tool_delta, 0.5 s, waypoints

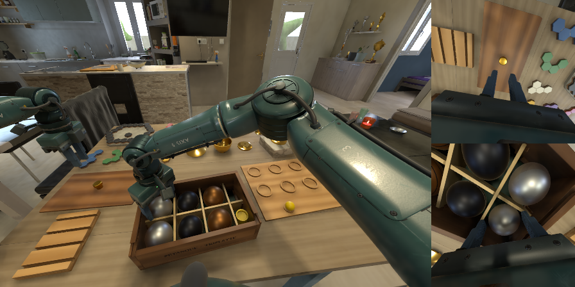R -168 415 267, 0 100 0, -52 0 -85, 77. L -464 334 384, -1 100 0, -10 0 100, 26. Base. Camera 487, 0 57 82, 100 0 0

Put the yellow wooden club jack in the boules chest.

R523484436500500494501 L500500500 B500500500
